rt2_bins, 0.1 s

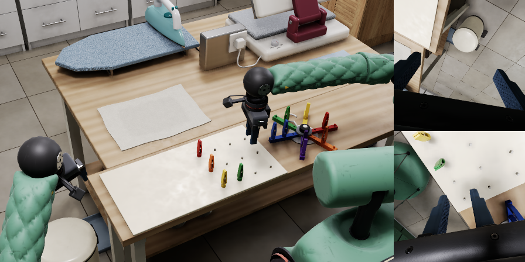R 595 -37 161, 1 0 -100, 98 -17 1, 32. L 454 567 295, 37 -16 -91, -23 94 -26, 110. Base. Camera -440 630 1214, 69 -32 -65, -40 -92 3

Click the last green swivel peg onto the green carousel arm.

0 122 137 116 128 127 141 180 128 128 128 128 128 128 0 128 128 128
